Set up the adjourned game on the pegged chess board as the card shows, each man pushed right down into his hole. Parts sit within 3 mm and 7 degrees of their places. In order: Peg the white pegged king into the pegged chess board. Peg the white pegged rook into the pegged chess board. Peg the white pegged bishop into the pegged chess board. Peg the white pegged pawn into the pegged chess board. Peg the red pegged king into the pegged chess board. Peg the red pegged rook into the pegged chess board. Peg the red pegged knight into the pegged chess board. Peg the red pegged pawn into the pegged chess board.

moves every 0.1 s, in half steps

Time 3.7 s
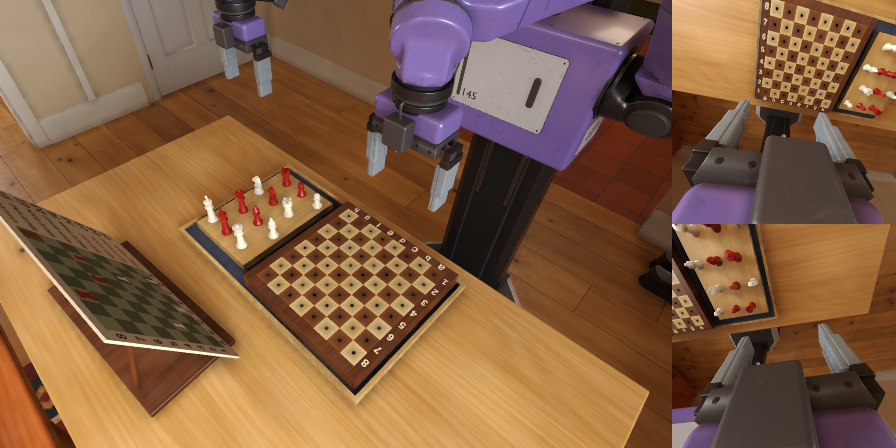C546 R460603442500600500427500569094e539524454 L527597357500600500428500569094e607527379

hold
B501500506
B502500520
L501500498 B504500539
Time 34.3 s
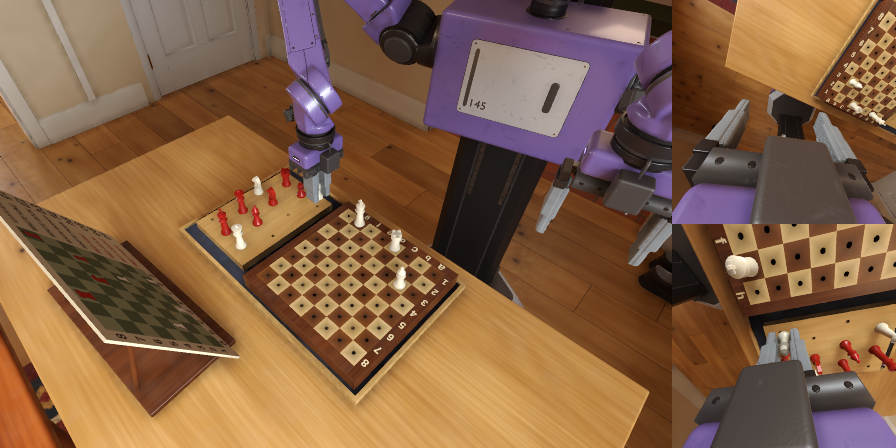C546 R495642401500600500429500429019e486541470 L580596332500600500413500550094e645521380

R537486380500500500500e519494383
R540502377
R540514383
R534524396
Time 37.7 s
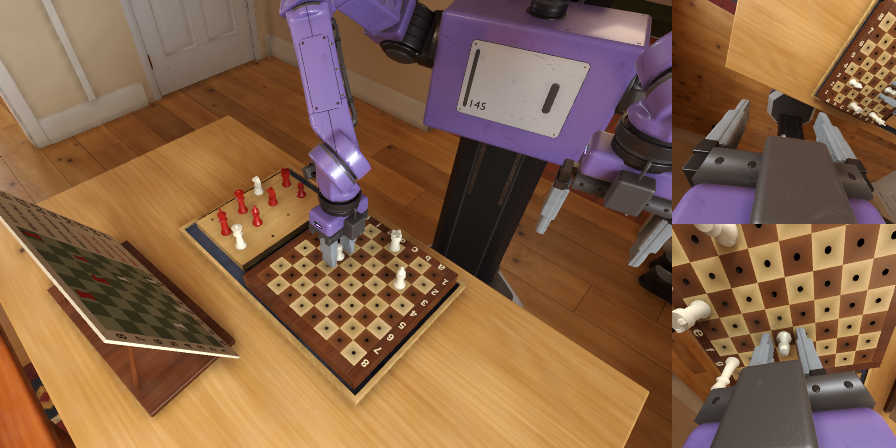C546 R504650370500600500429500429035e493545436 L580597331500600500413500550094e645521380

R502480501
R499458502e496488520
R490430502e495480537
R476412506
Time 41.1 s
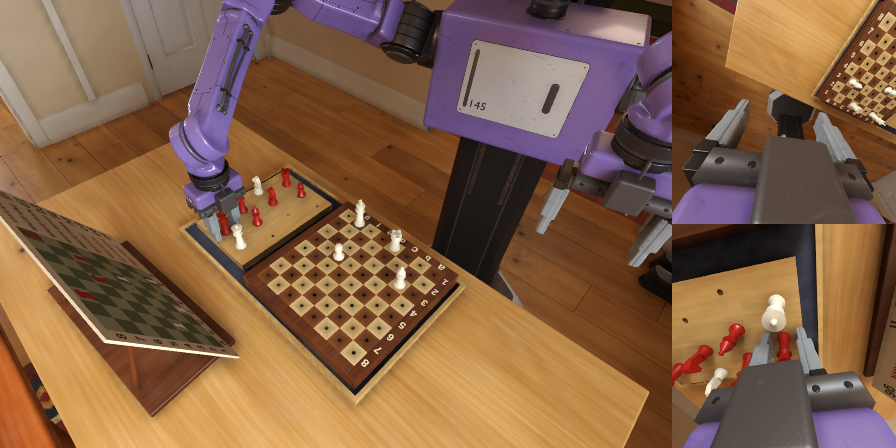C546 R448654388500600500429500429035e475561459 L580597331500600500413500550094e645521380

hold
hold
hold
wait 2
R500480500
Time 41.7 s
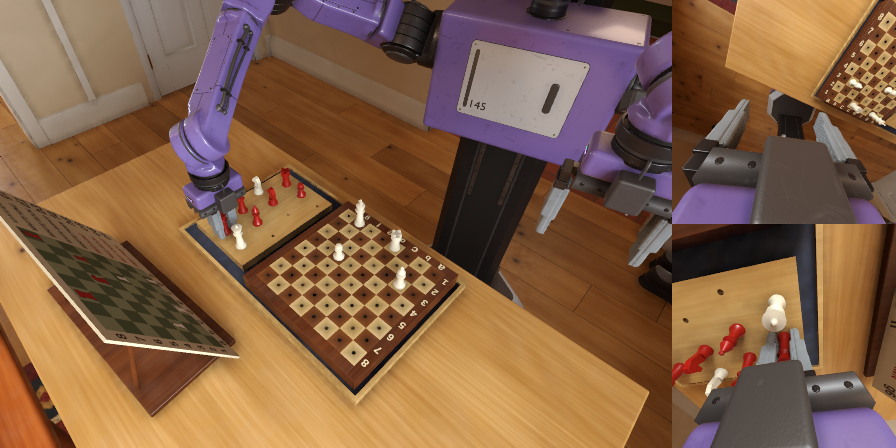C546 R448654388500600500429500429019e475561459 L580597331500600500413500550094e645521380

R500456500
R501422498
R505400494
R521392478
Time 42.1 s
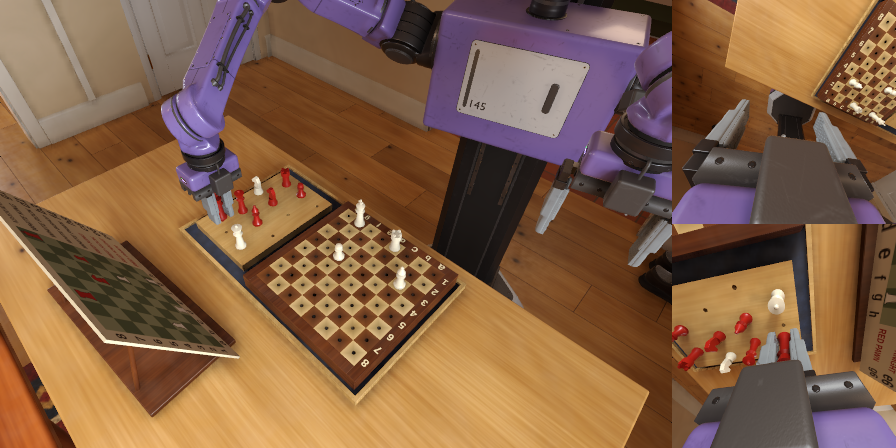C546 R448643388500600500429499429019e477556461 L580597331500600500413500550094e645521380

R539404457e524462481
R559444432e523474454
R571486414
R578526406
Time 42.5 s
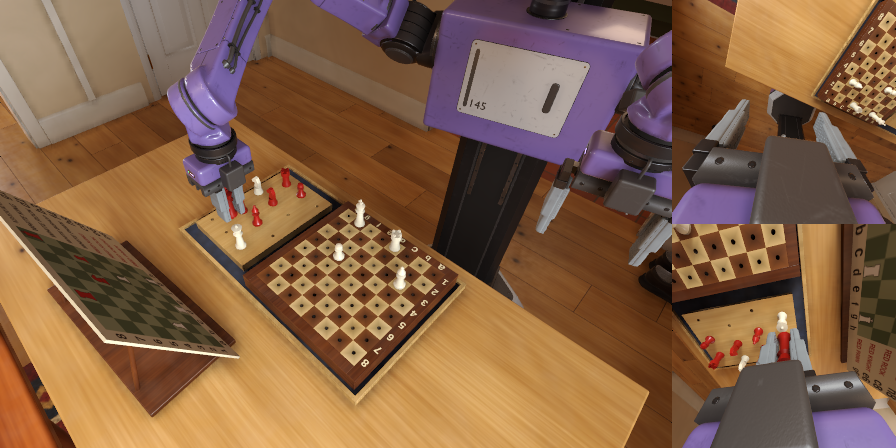C546 R459631376499600501429500429019e481551455 L580597331500600500413500550094e645521380

R578546406
R573558415
R564562426
R544558450
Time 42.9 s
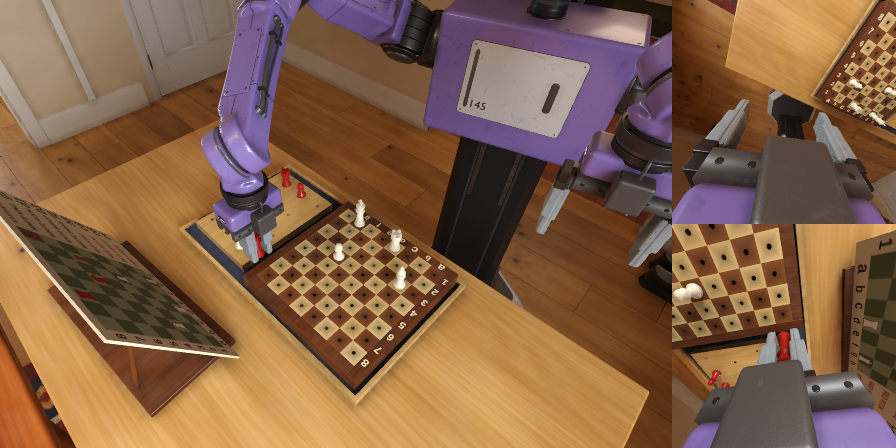C546 R470640363500600501429500429019e485553439 L580597331500600500413500550094e645521380

R524550471
R509532489
hold
hold
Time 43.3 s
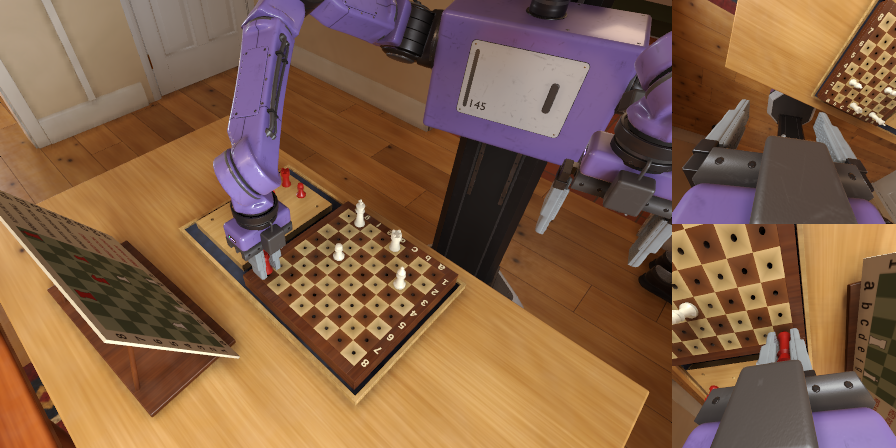C546 R473646359500600500430500429019e486556434 L579597331500600500413500550094e645521380

hold
hold
R500504500
R499508502
R499512502
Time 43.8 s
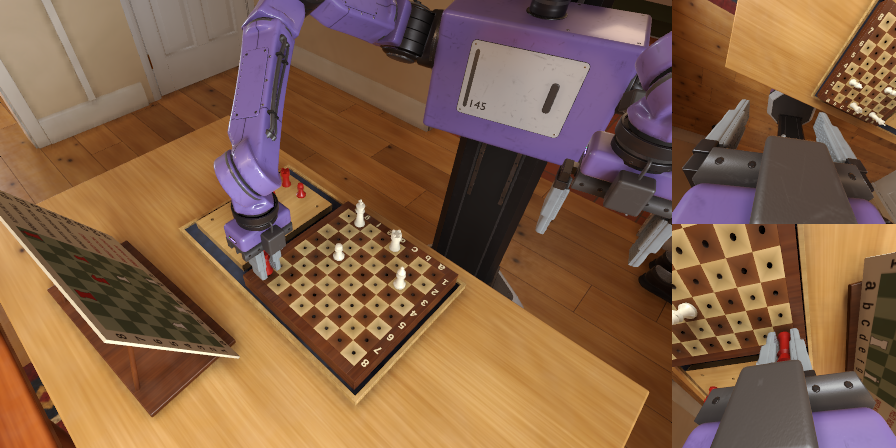C546 R473647359500600500429500429019e486556434 L580597331500600500413500550094e645521380

R499512502
R500518500
R500522500
R500520500
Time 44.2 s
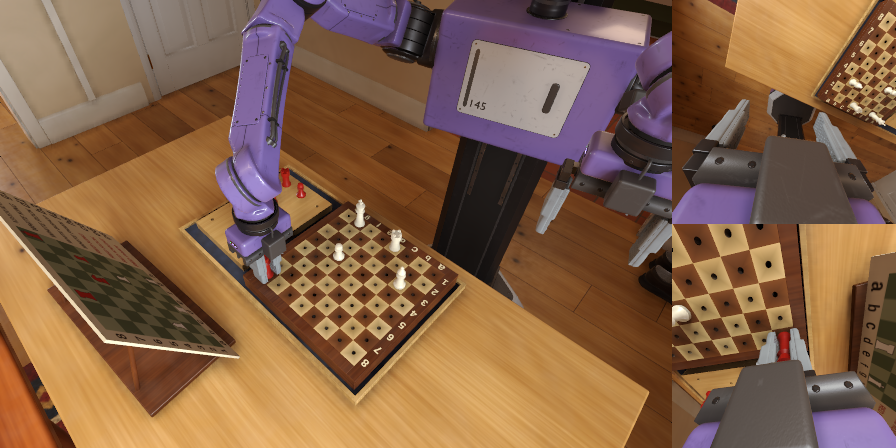C546 R473650359500600500429500429019e486557433 L580597331500600500413500550094e645521380

hold
hold
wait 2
R500502500
R500500500500500500516
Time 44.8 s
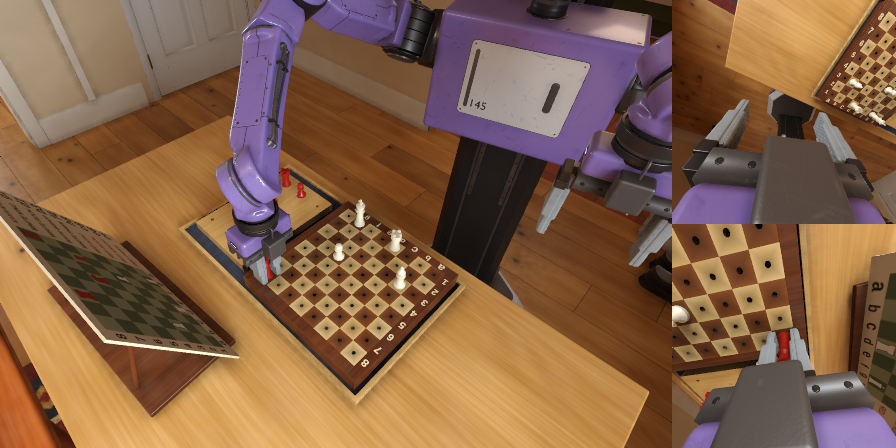C546 R473650359500600500429500429019e486558433 L580597331500600500413500550094e645521380

hold
R500498500
hold
R500494500
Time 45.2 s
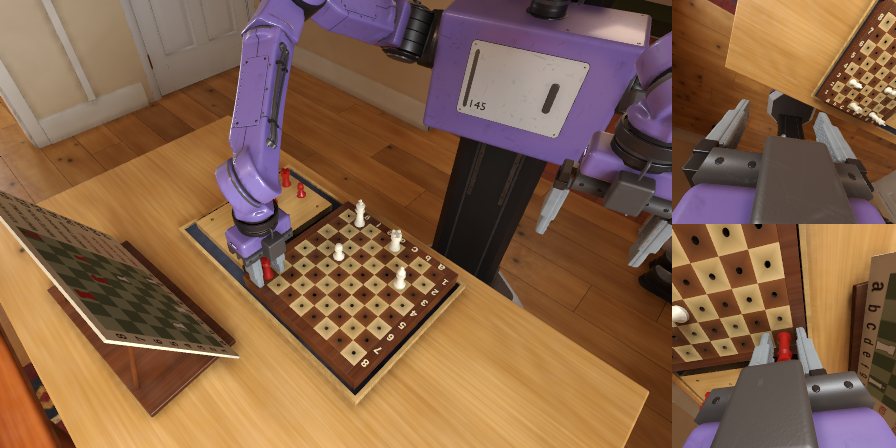C546 R473650359500600500429500429035e486557433 L580597331500600500413500550094e645521380

R500480500e496496507
R500458500
R500426500
R500402503
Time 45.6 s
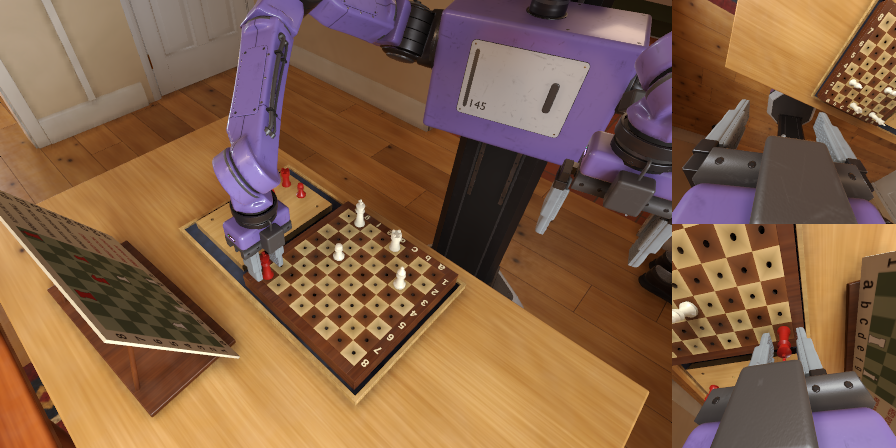C546 R473644359500600500429500429035e486555435 L579597331500600500413500550094e645521380

R502382507
R502378520
R503388544e504454561
R502410569e495460581
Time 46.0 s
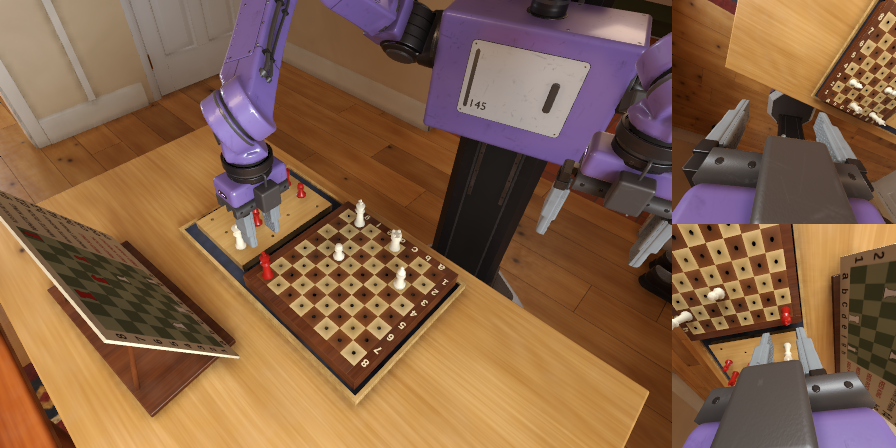C546 R473623362499600499429499429035e488546442 L580597331500600500413500550094e645521380

R502452598
R502494616
R503528625
R504542623
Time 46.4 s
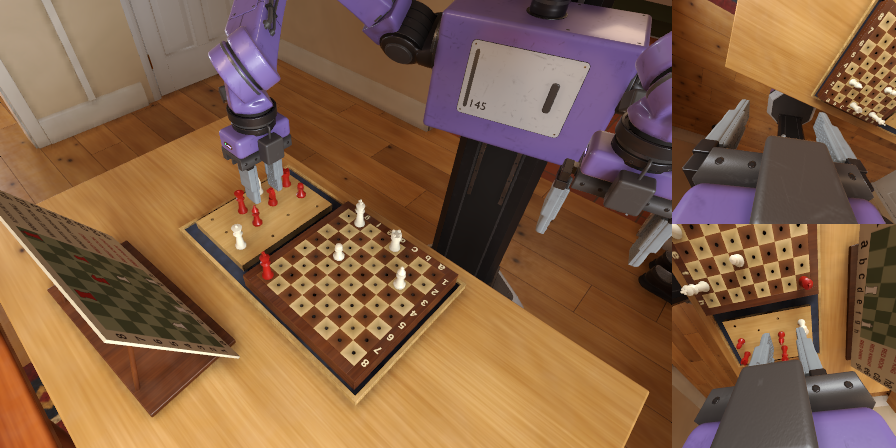C546 R473618378499600499429499429035e485542461 L580597331500600500413500550094e645521380

R504546623e478526617
R505546619e481538614
R507540602e485542599
R506532580e481558583
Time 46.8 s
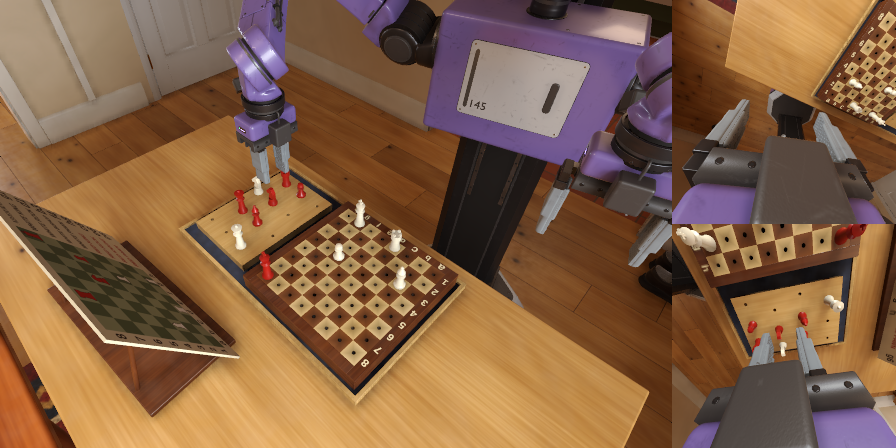C546 R474626401500600499429499429035e482548482 L580597331500600500413500550094e645521380

R506526565504498498500e459616581
R504524558e449676577
R503526562e459730575
R499530570500500500500
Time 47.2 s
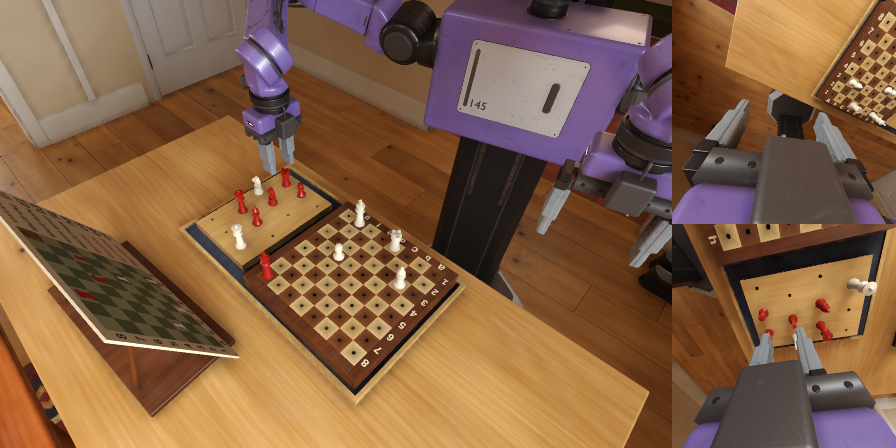C546 R475630411501600500430501428035e475574495 L580597331500600500413500550094e645521380

R498532574
R499526567500502503500e534644541
R499520554e533578535
R500512534
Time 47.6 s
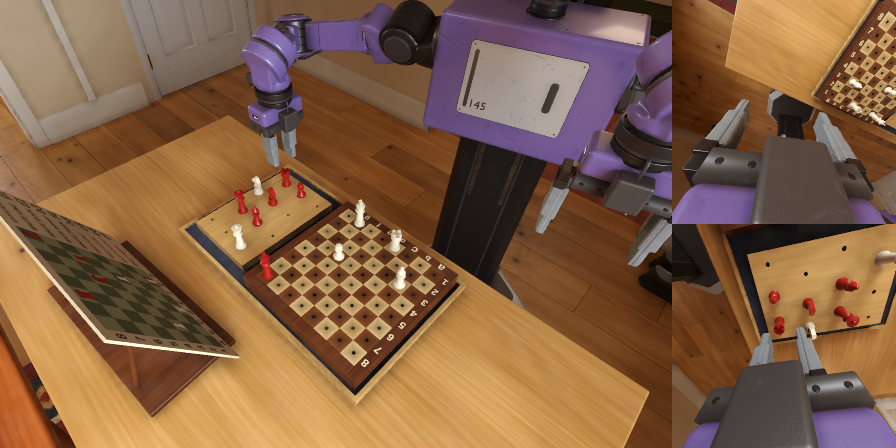C546 R475635423500600499430499429035e479604504 L580597331500600500413500550094e645521380

hold
hold
hold
hold
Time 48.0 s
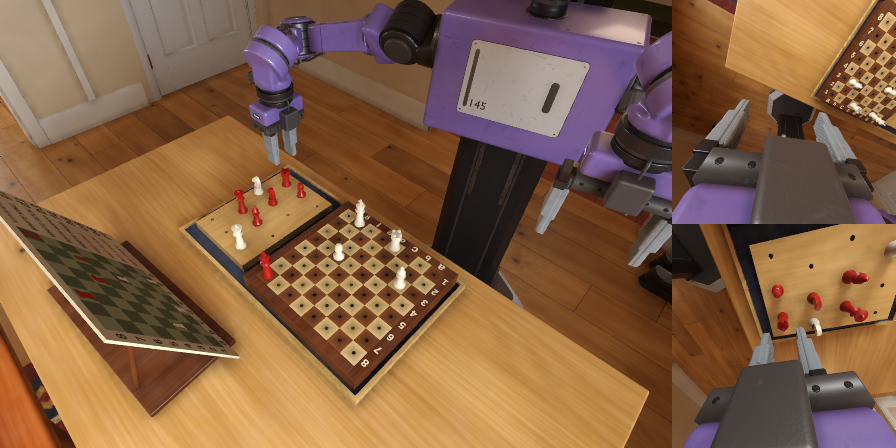C546 R475635425500600500430500429035e481606505 L580597331500600500413500550094e645521380

hold
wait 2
R501502498
hold
hold
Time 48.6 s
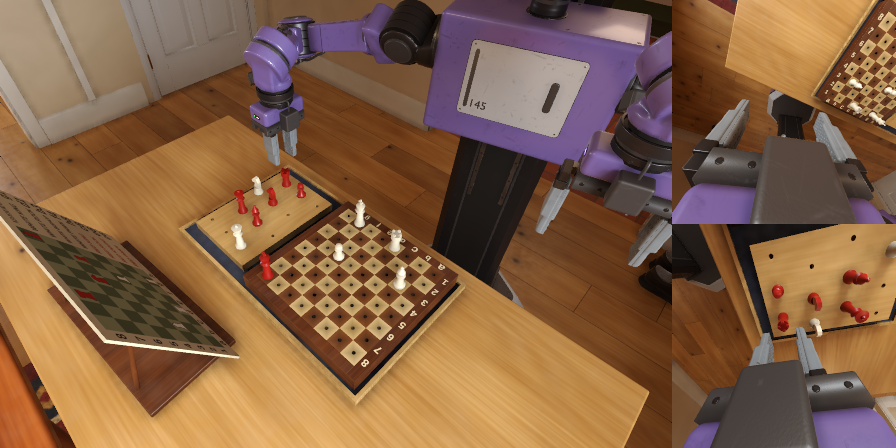C546 R475636425500600500430500429035e480605505 L580597331500600500413500550094e645521380

hold
R503522500e503502505
R503546500e508510509
R503572500e513514516
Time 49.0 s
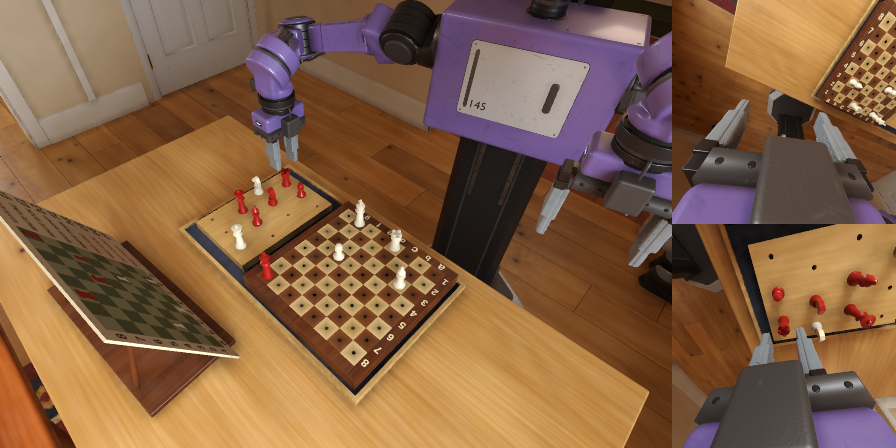C546 R476640425500600500430500429035e481606505 L580597331500600500413500550094e645521380

R501580498e514518514
R502574501
R500556500
R500532500
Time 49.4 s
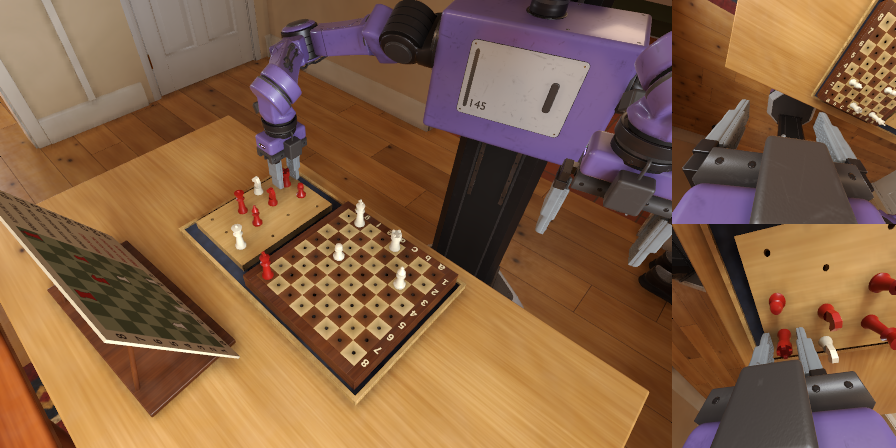C546 R476653425500600500430500429035e483609507 L580597331500600500413500550094e645521380

R501516498
hold
hold
hold
R500500500500500500465
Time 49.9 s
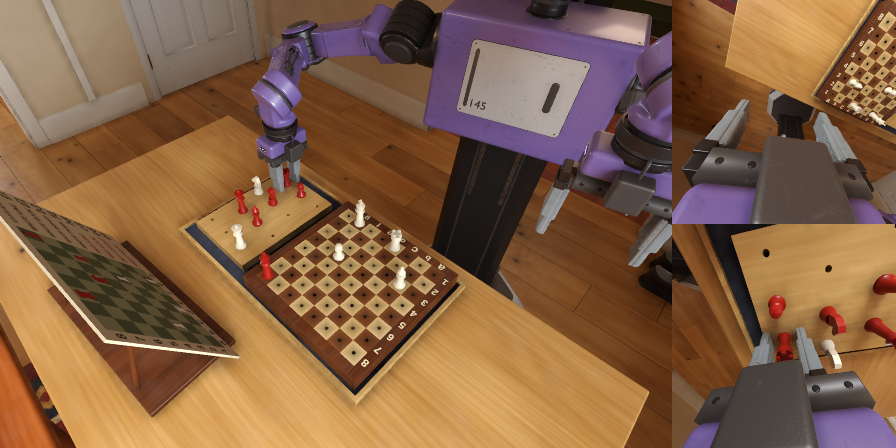C546 R476654425500600500430500429035e484610507 L580597331500600500413500550094e645521380

hold
hold
hold
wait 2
R500478500
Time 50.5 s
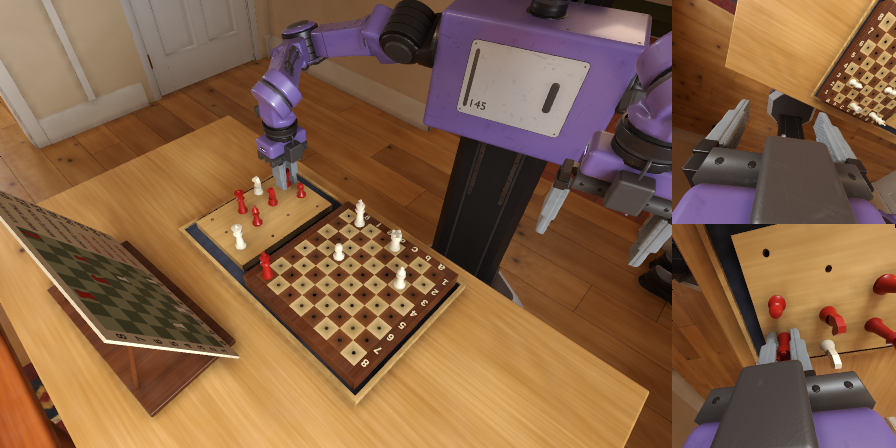C546 R476654425500600500430500429019e484610507 L580597331500600500413500550094e645521380

R501456498
R504428485
R509414464
R518418432
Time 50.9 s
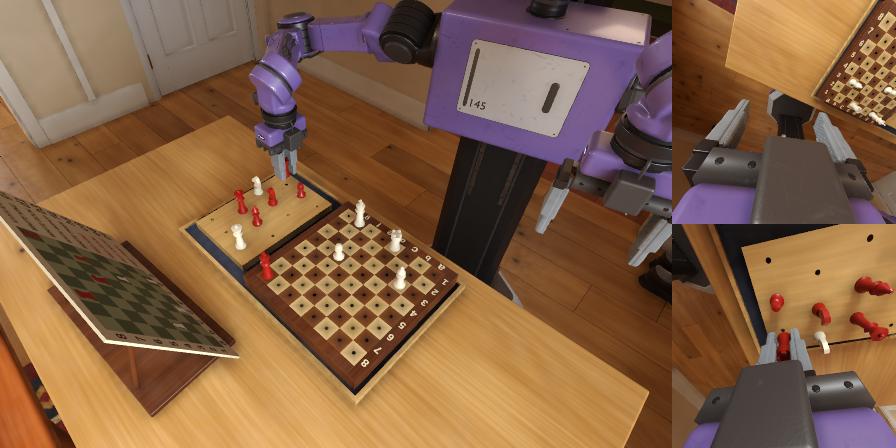C546 R476646423500600500430500429019e480602505 L580597331500600500413500550094e645521380

R525436404e452324411
R530460385e468318385
R535478373e488340368
R536490369
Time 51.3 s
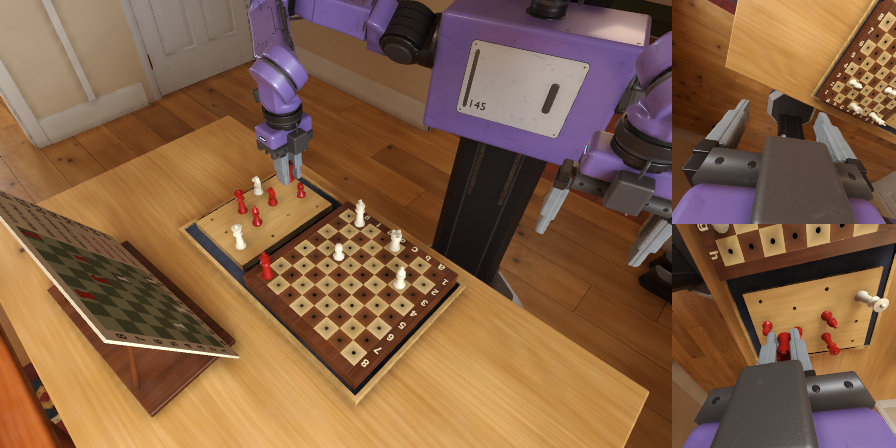C546 R481635404499600502429501429019e473571487 L580597331500600500413500550094e645521380

R536498369
R535504370
R535506370
R536508369
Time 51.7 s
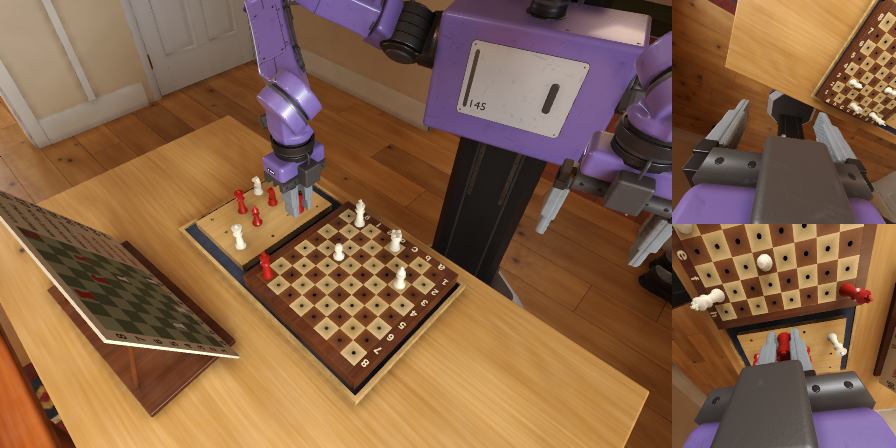C546 R487635382500600501429501429019e476557461 L580597331500600500413500550094e645521380

R534508368e535496370
R536510369e539510374
R535512370
R533516372
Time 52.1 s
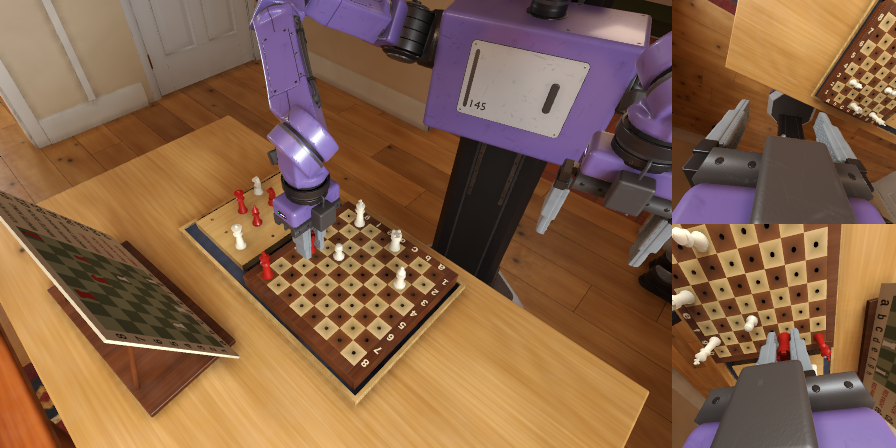C546 R493636359500600501430501429019e483558438 L580597331500600500413500550094e645521380

R532520373
R530528382
R526538397
R516544427
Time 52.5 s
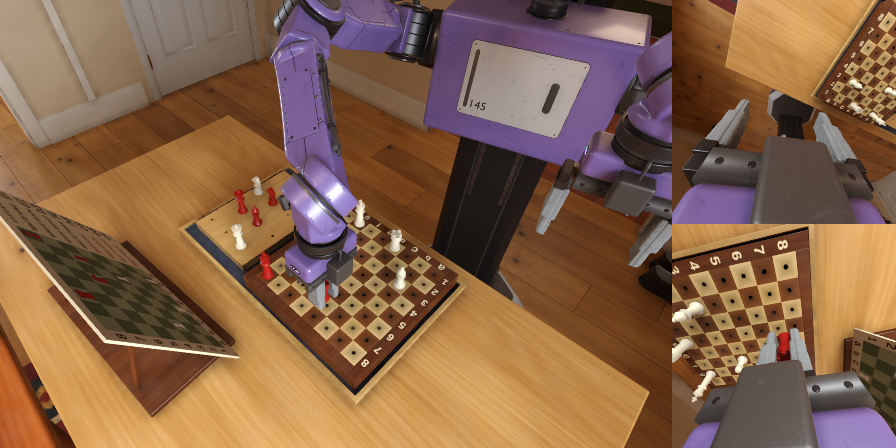C546 R499640338500600501430501429019e494565419 L580597331500600500413500550094e645521380

R508544460
R499530486
R497516497
hold
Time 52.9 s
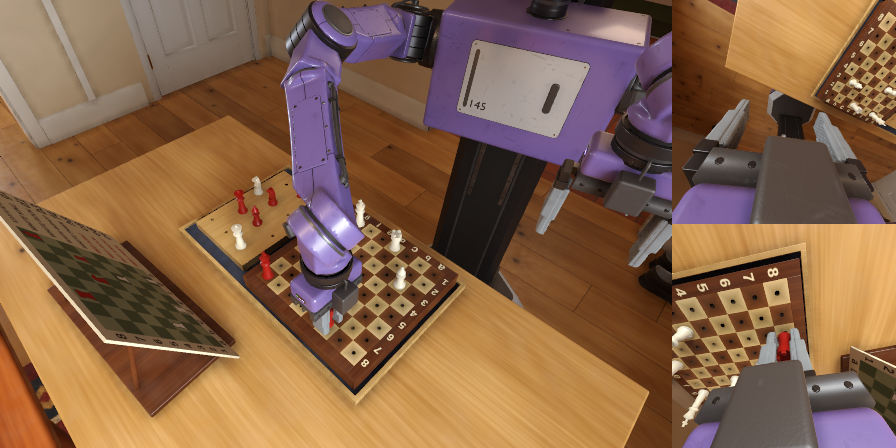C546 R500646332500600500430500429019e498570414 L580597331500600500413500550094e645521380

hold
hold
hold
hold
R496500502
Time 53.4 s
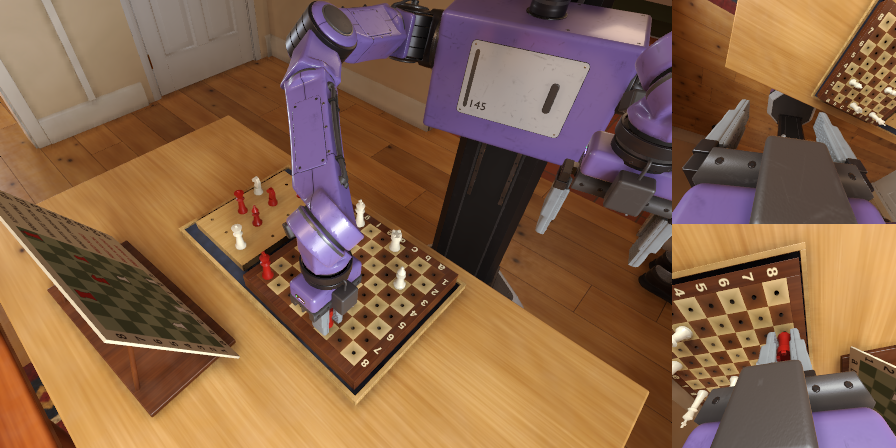C546 R500646332500600500430500429019e498570414 L580597331500600500413500550094e645521380

hold
hold
hold
R500504500
R501508498
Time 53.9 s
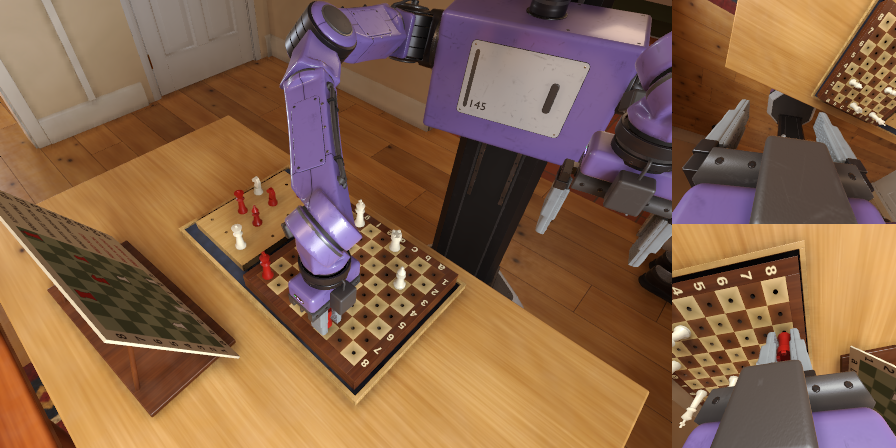C546 R499647333500600500430500429019e497570414 L580597331500600500413500550094e645521380

R501512498
R500512500
R500518500
R500522500e496516499
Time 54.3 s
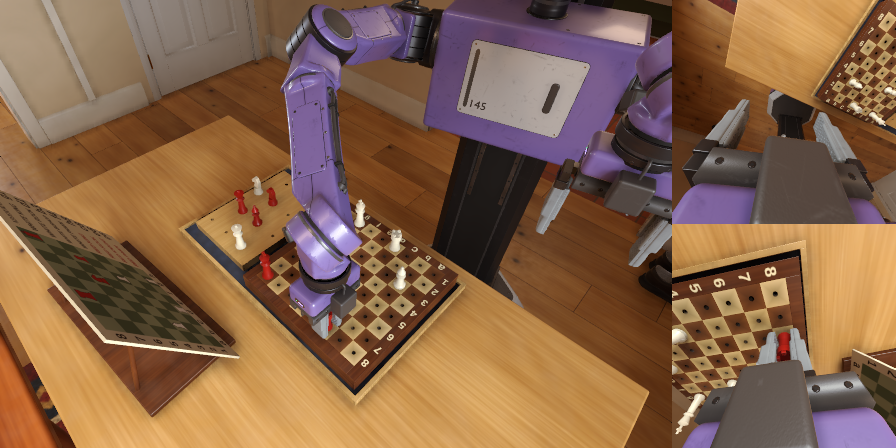C546 R500649332500600500430500429019e498571413 L580597331500600500413500550094e645521380

R500520500
hold
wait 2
R500502500
R500500500500500500516
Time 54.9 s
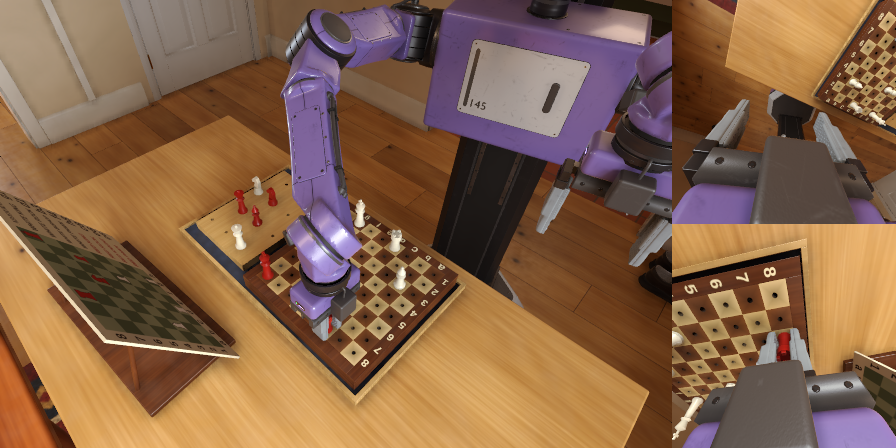C546 R500650332500600500430500429019e497572413 L580597331500600500413500550094e645521380

R500498500
hold
hold
R500496500
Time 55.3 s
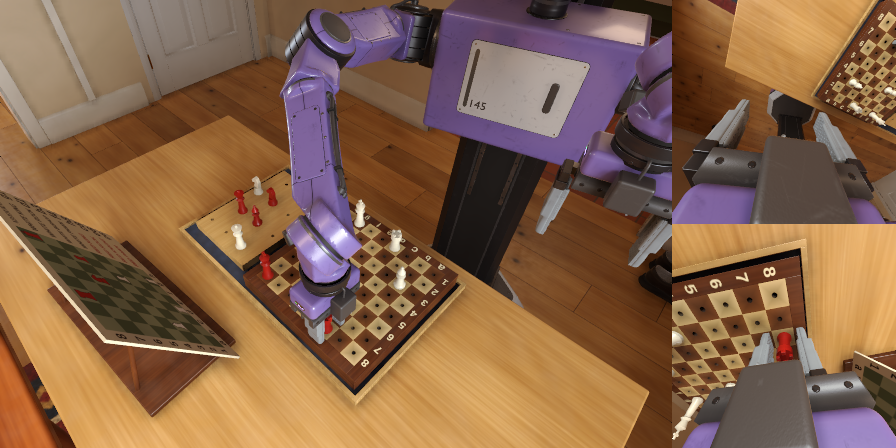C546 R499650332500600500430500429035e497572413 L580597331500600500413500550094e645521380

R500480500
R499456502
R499426504
R496404515
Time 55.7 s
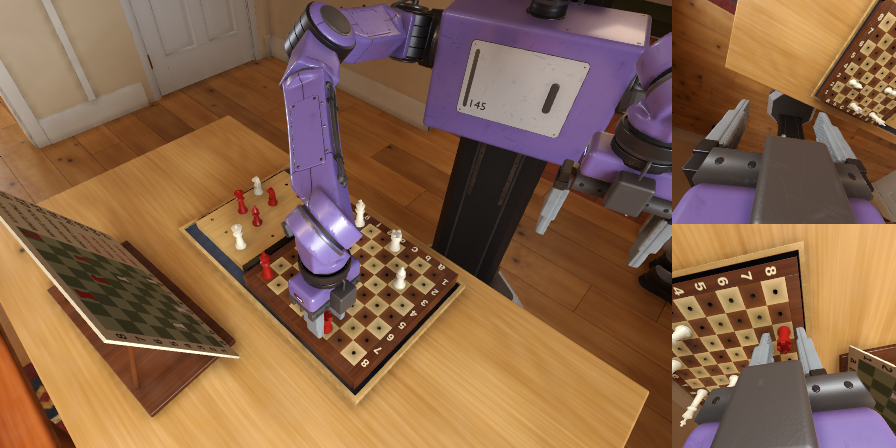C546 R499644333500600500430500429035e497569414 L580597331500600500413500550094e645521380

R484408544
R470426577e449446577
R457456605
R453478617
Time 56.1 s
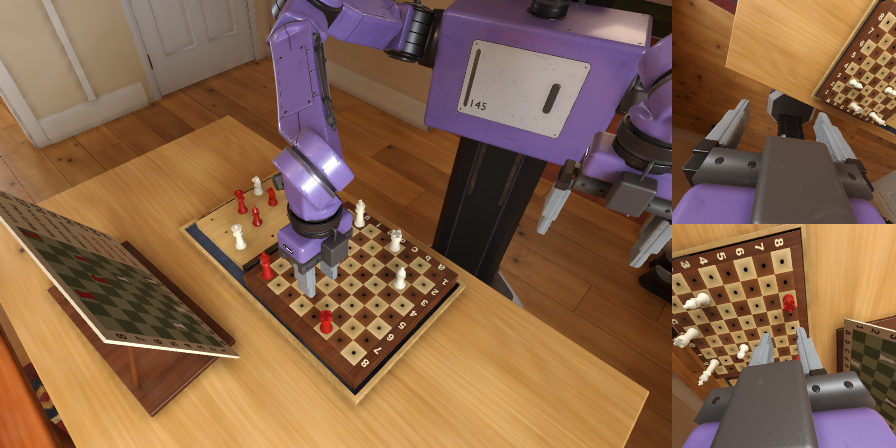C546 R495630343499600499430499429035e490559426 L580597331500600500413500550094e645521380

R452496624
R453506625
R453510625e447504617
R452514624
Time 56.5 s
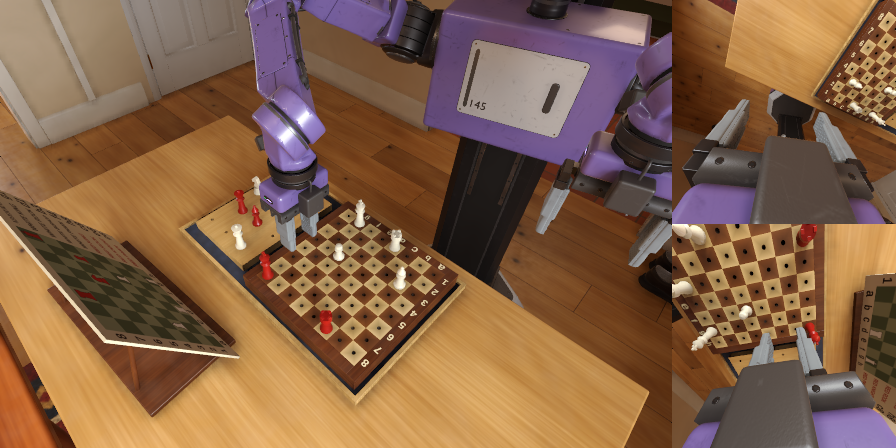C546 R487630365500600499430499429035e480556447 L580597331500600500413500550094e645521380

R451516625
R452516624
R452516624
R453516622e481562627
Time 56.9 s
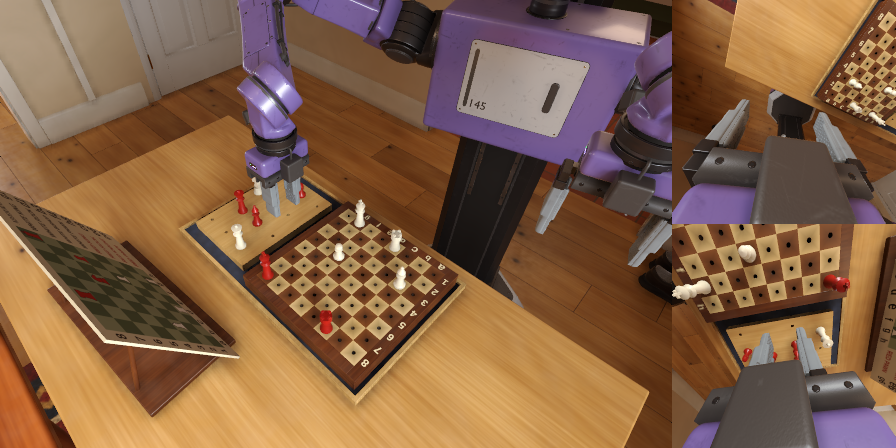C546 R479632384500600499430499429035e474561469 L579597331500600500413500550094e645521380

R456516616
R458516608
R467514584
R477512562
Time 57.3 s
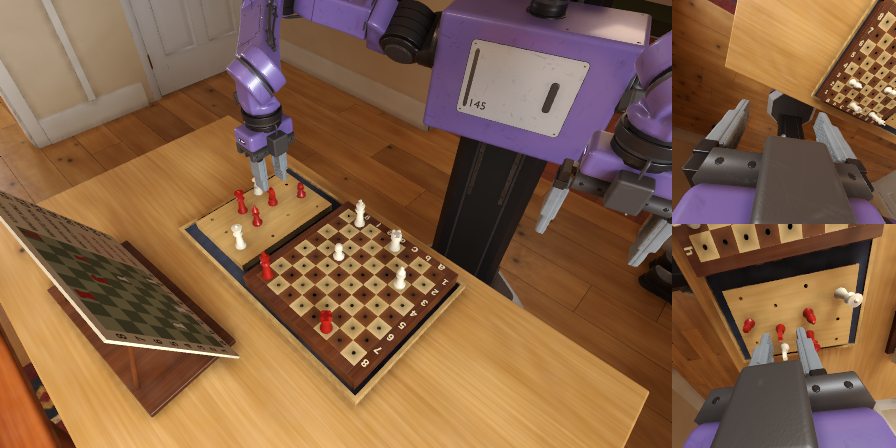C546 R471635405500600499430499429035e473575489 L579597332500600500413500550094e645521380

R488508534
hold
hold
R499500502
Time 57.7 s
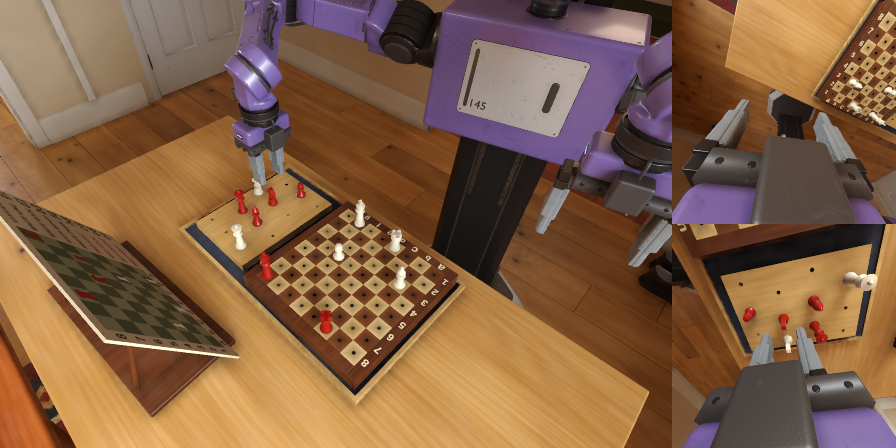C546 R470636409500600500430500429035e473579493 L580597331500600500413500550094e645521380

hold
R499502502
R500522500
R500546500
R500570500
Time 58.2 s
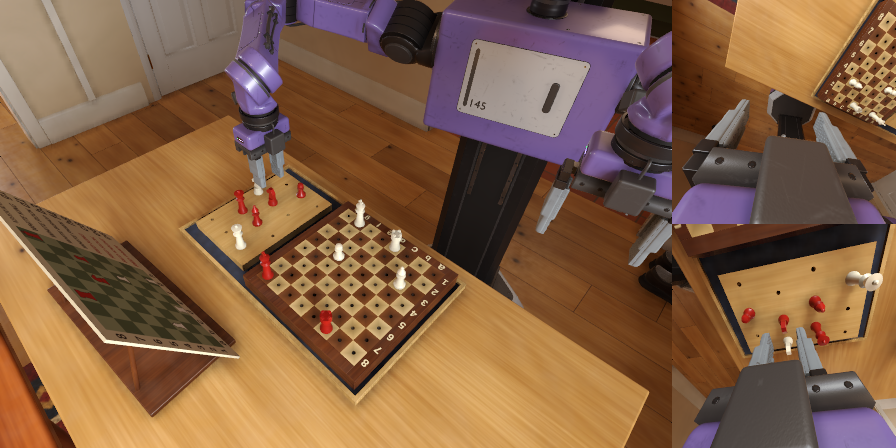C546 R470639409500600500430500429035e473580493 L580597331500600500413500550094e645521380

R499582502
R499574502
R499556502
R500532500
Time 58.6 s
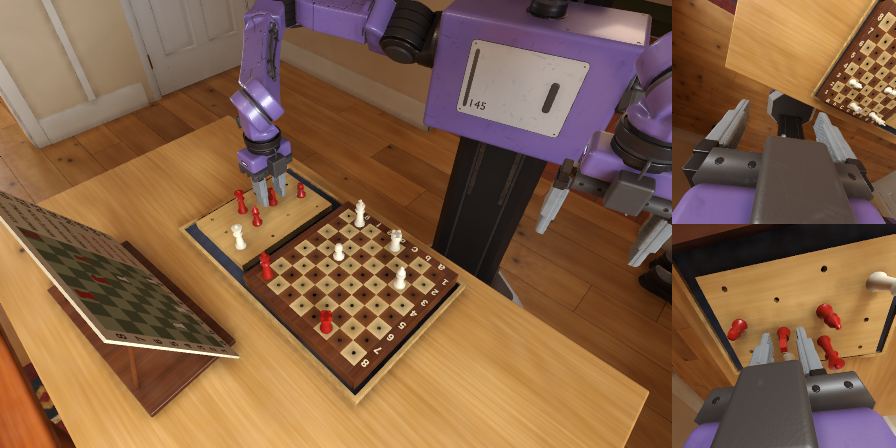C546 R469651410500600500430500429035e473581492 L580597331500600500413500550094e645521380

R500516500
hold
hold
hold
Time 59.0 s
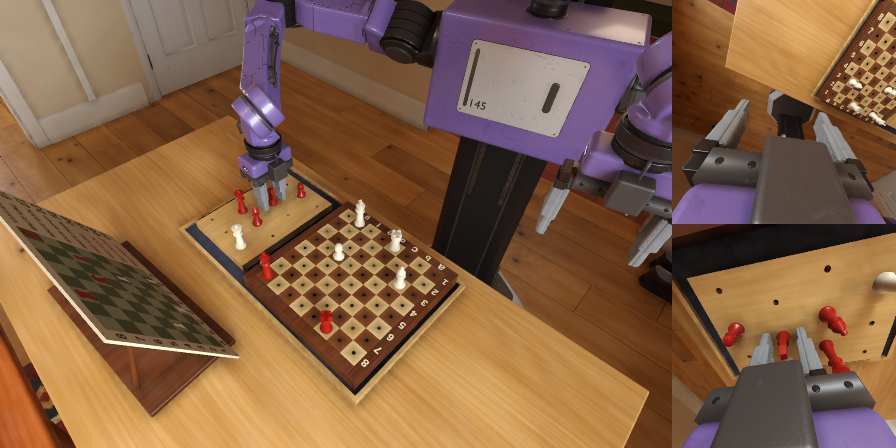C546 R469654410500600500430500429035e473581492 L580597331500600500413500550094e645521380

R503500500500500500465
hold
hold
R500500500
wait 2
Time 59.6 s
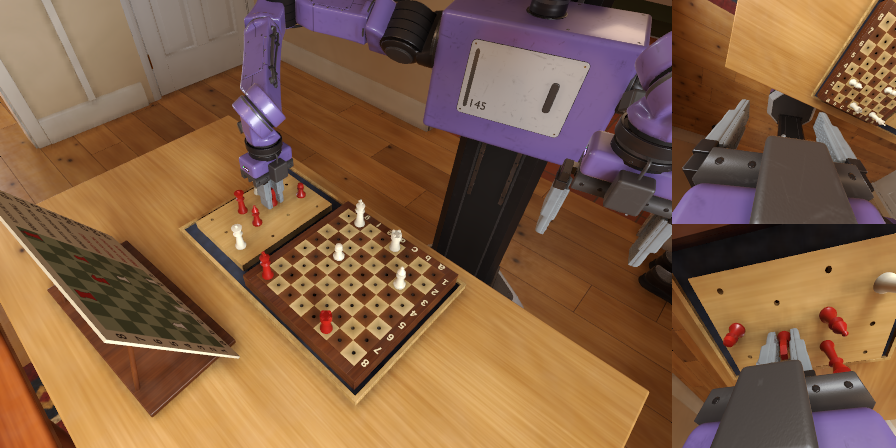C546 R469654410500600500430500429019e473581492 L580597331500600500413500550094e645521380

R500480500
R501460496
R515442473
R528438448
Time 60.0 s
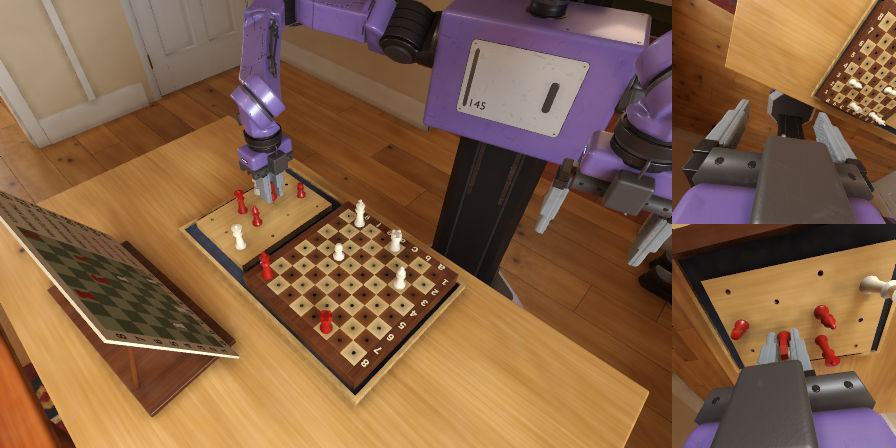C546 R470647407500600500430500429019e473579491 L579596332500600500413500550094e645521380

R545448418e496418411
R555462400e501420392
R561476389e508432377
R563482386
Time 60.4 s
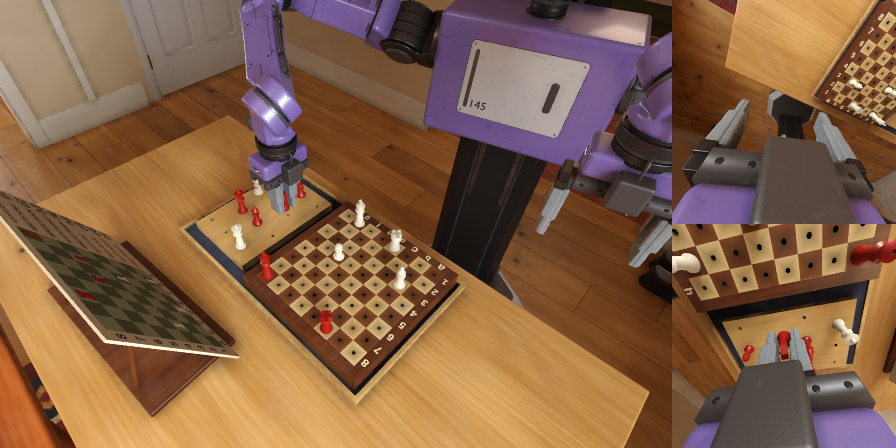C546 R479640390499600501430500429019e473565473 L580597331500600500413500550094e645521380

R563488386
R564492385
R564498385e534482380
R563502386e539496384
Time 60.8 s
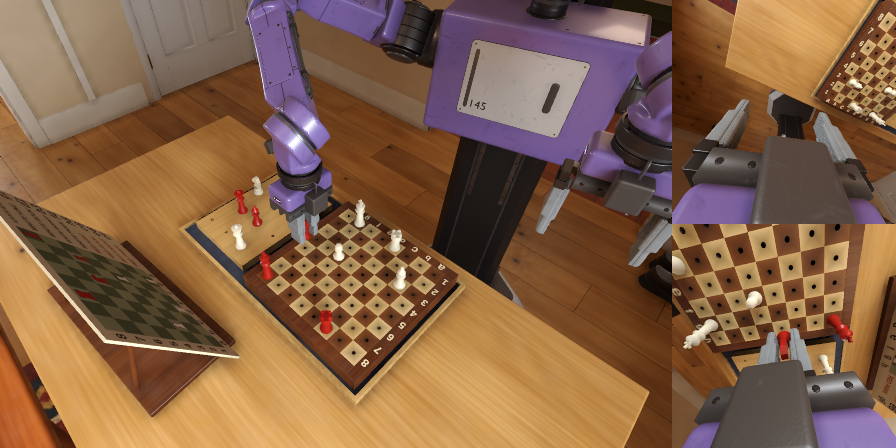C546 R491639370500600501430500429019e478558451 L580597331500600500413500550094e645521380

R558514392
R549526406
R534536434
R517538464
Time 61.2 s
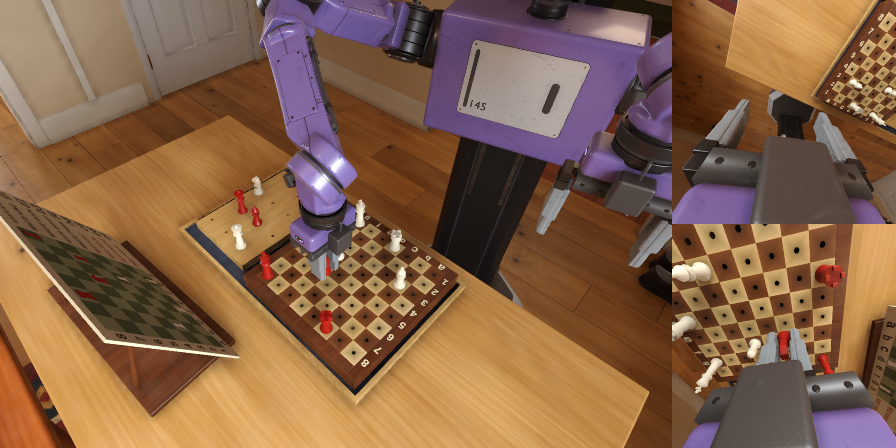C546 R499644355500600501430501429019e485560433 L580597331500600500413500550094e645521380

R506528487
hold
hold
hold
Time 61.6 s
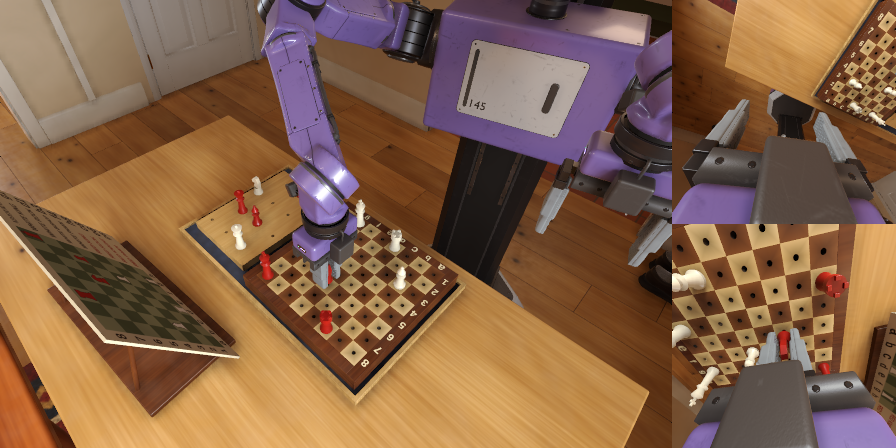C546 R499646354500600500430500429019e485561431 L580597331500600500413500550094e645521380

hold
R499504502
R499508502
R499512502
